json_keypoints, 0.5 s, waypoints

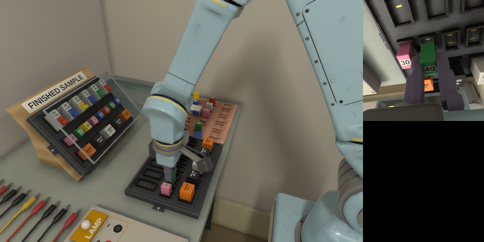R 437 -16 913, 0 0 -100, 3 -100 0, 14. Base. Camera 265 350 1351, 30 -77 -57, -93 -37 1
{"arm": {"points": [436.9, -15.6, 1032.9, 436.2, 1.0, 912.9, 437.0, -32.6, 913.0]}, "base": [0.0, 0.0, 0.000]}

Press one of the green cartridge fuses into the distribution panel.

{"arm": {"points": [436.3, -16.6, 1027.7, 435.9, -3.1, 907.6, 436.5, -30.8, 907.7]}}
